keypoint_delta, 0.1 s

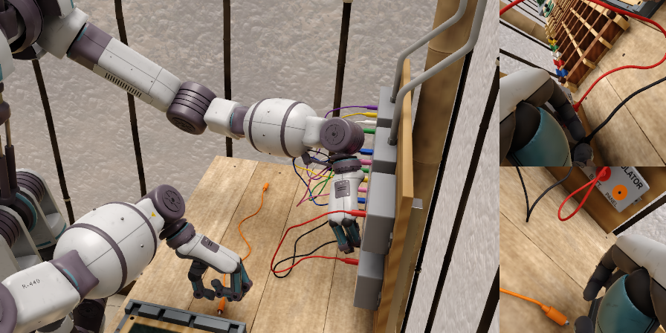R -61 828 784, 3 98 -22, 98 -7 -18, 11, tips 24 36 133, 26 81 135, 8 54 93. L 240 755 885, 35 93 -11, 26 1 96, 0, tips 27 -42 134, 27 -70 136, 9 -56 79. Base. Camera 872, 0 52 85, 100 0 0

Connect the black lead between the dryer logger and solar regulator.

R500500500504500499495501501t500500500i500500500m500500500 L496502501501500505499500497t500500500i500500500m500500500 B500500500
